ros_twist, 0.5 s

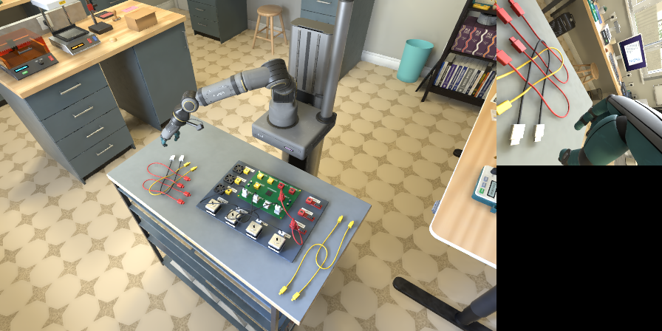R 529 -227 956, -14 -37 -92, 97 -24 -5, 19, tips 13 17 104, 13 62 105, 5 37 62. Base. Camera 1007 602 1758, -51 -45 -73, -62 78 -5

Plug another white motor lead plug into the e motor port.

twist: {linear: {x: 0.017, y: 0.033, z: -0.016}, angular: {x: -0.49, y: -0.46, z: -0.08}}
gripper: {position: 0.020}
thumb: {thumb_x: 0.000, thumb_y: 0.000, thumb_z: 0.000}
index: {index_x: 0.000, index_y: 0.000, index_z: 0.000}
middle: {middle_x: 0.000, middle_y: 0.000, middle_z: 0.000}
cmd_vel: {linear: {x: 0.000, y: 0.000}, angular: {z: 0.000}}
